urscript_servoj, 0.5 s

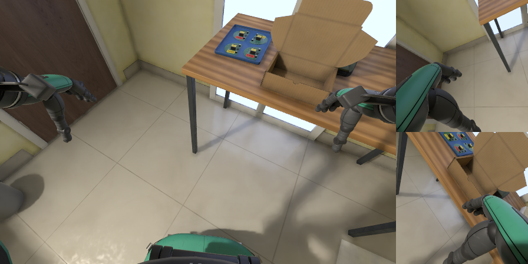R joints 7 68 -1 137 48 -78 44, 429 -271 909, -1 0 -100, 100 0 -1, 96, tips 15 -12 123, 21 106 124, 4 106 125, -13 107 122, -28 104 102. L joints 1 36 24 144 43 -101 16, 383 317 939, 0 0 -100, -100 0 0, 96, tips 15 12 123, 21 -106 124, 4 -106 125, -13 -107 122, -28 -104 102. Torso joints 226. Base. Head 6 47. Camera 140 10 1264, 56 7 -82, 10 -99 -1
servoj([0.1274, 1.1851, -0.0166, 2.3889, 0.8352, -1.3649, 0.7664]) # right
rq_move(0) # right
set_thumb([0.015, -0.012, 0.123]) # right
set_index([0.021, 0.106, 0.124]) # right
set_middle([0.004, 0.106, 0.125]) # right
set_ring([-0.013, 0.107, 0.122]) # right
set_little([-0.028, 0.104, 0.102]) # right
servoj([0.0102, 0.6280, 0.4262, 2.5064, 0.7517, -1.7561, 0.2828]) # left
rq_move(0) # left
set_thumb([0.015, 0.012, 0.123]) # left
set_index([0.021, -0.106, 0.124]) # left
set_middle([0.004, -0.106, 0.125]) # left
set_ring([-0.013, -0.107, 0.122]) # left
set_little([-0.028, -0.104, 0.102]) # left
set_torso([0.226])
set_base([0.000, 0.000, 0.0000])
set_head([0.1009, 0.8210])

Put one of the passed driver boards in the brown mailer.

servoj([0.0732, 1.1926, 0.0356, 2.3928, 0.8446, -1.3469, 0.7595]) # right
servoj([0.0142, 0.6305, 0.4180, 2.5218, 0.7468, -1.7659, 0.2961]) # left
set_base([0.035, 0.071, -0.0007])
set_head([0.1015, 0.8200])
